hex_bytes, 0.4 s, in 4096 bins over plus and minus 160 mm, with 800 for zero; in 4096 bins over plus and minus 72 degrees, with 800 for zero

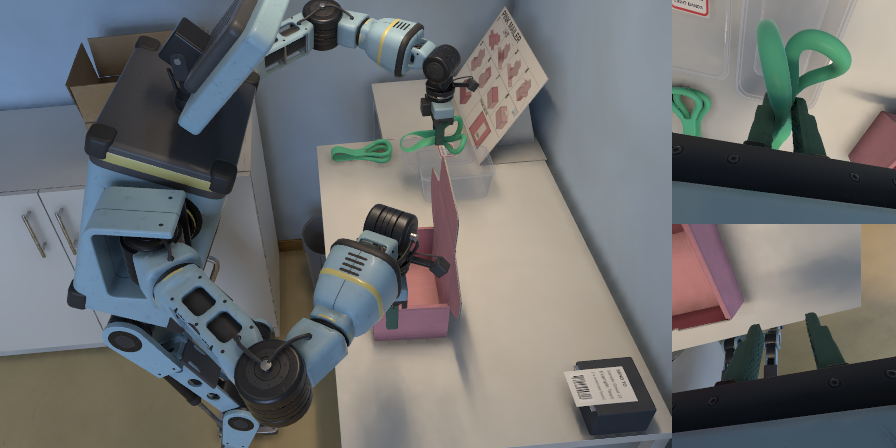R 51 942 761, 1 100 0, 3 0 -100, 44. L 208 995 1360, 2 100 0, 8 0 -100, 18. Base. Camera 1172, -4 69 73, 100 5 0

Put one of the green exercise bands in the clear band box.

800800800800800800991A787999497FC800806E94800800800
